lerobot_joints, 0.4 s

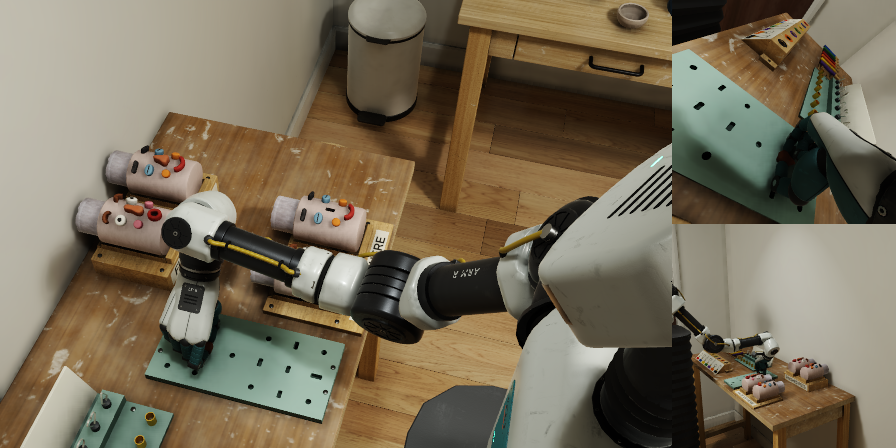R joints 31 16 62 50 -97 -94, 482 -264 14, 0 0 -100, 0 100 0, 6, tips 18 31 107, 18 62 108, 7 44 74, -10 40 66, -21 39 60. Torso joints 446. Base. Camera 140 286 1107, 15 -60 -78, -97 -25 1
{"j1.pos": 30.8, "j2.pos": 15.7, "j3.pos": 61.8, "j4.pos": 50.2, "j5.pos": -96.9, "j6.pos": -93.7, "grip.pos": 7, "thumb_x.pos": 17.6, "thumb_y.pos": 31.4, "thumb_z.pos": 106.8, "index_x.pos": 17.8, "index_y.pos": 61.8, "index_z.pos": 108.3, "middle_x.pos": 6.6, "middle_y.pos": 43.9, "middle_z.pos": 73.7, "ring_x.pos": -10.0, "ring_y.pos": 39.9, "ring_z.pos": 65.9, "little_x.pos": -21.1, "little_y.pos": 39.1, "little_z.pos": 59.6, "t1.pos": 445.5, "forward.pos": 0.0, "left.pos": 0.0, "turn_left.pos": 0.0}

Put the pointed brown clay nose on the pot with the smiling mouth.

{"j1.pos": 30.8, "j2.pos": 15.6, "j3.pos": 61.8, "j4.pos": 50.2, "j5.pos": -96.9, "j6.pos": -93.7, "grip.pos": 0, "thumb_x.pos": 17.5, "thumb_y.pos": 35.3, "thumb_z.pos": 104.5, "index_x.pos": 18.8, "index_y.pos": 57.8, "index_z.pos": 106.3, "middle_x.pos": 6.6, "middle_y.pos": 43.9, "middle_z.pos": 70.7, "ring_x.pos": -10.0, "ring_y.pos": 39.9, "ring_z.pos": 61.6, "little_x.pos": -20.3, "little_y.pos": 39.2, "little_z.pos": 55.3, "t1.pos": 445.5, "forward.pos": -0.1, "left.pos": 0.0, "turn_left.pos": 0.0}
